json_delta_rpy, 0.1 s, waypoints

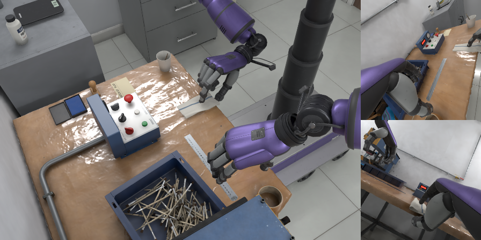R 499 -45 1, 69 23 -69, 71 0 70, 36, tips 26 39 218, 27 126 220, 11 76 130, -17 71 116, -38 68 104. L 631 360 157, 0 0 -100, -82 57 0, 112, tips 26 -13 218, 37 -151 219, 7 -151 219, -22 -152 213, -48 -156 191. Camera 1043 774 1129, -27 -55 -79, -87 50 -5

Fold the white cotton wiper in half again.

{"right": {"position": {"x": 0.0, "y": -0.1, "z": 2.0}, "grip": 0.20, "thumb": {"thumb_x": 0.0, "thumb_y": 2.0, "thumb_z": 0.0}, "index": {"index_x": 0.0, "index_y": -3.0, "index_z": 0.0}, "middle": {"middle_x": -0.1, "middle_y": 0.1, "middle_z": 0.2}, "ring": {"ring_x": -0.4, "ring_y": 0.4, "ring_z": -0.8}, "little": {"little_x": 1.0, "little_y": 0.4, "little_z": 0.6}}, "left": {"position": {"x": 0.0, "y": -0.4, "z": 0.5}, "rotation": {"roll": 0.1, "pitch": 0.0, "yaw": 0.2}, "grip": 0.66, "thumb": {"thumb_x": 0.1, "thumb_y": 0.6, "thumb_z": 0.0}, "index": {"index_x": 0.0, "index_y": 0.1, "index_z": -0.2}, "middle": {"middle_x": 0.0, "middle_y": 0.2, "middle_z": 0.0}, "ring": {"ring_x": 0.0, "ring_y": -0.2, "ring_z": 0.0}, "little": {"little_x": -0.2, "little_y": -0.5, "little_z": -0.2}}}
